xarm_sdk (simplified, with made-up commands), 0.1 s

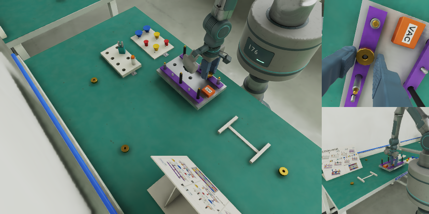R 436 -58 896, 5 0 -100, 100 3 5, 35. Base. Camera 966 353 1652, -31 -45 -84, -79 61 -3
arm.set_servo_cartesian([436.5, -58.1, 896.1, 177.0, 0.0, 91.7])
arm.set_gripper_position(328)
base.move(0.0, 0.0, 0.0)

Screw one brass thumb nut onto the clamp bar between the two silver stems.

arm.set_servo_cartesian([432.0, -52.3, 895.9, 176.7, 0.1, 91.4])
arm.set_gripper_position(316)
base.move(0.1, 0.3, 0.0)
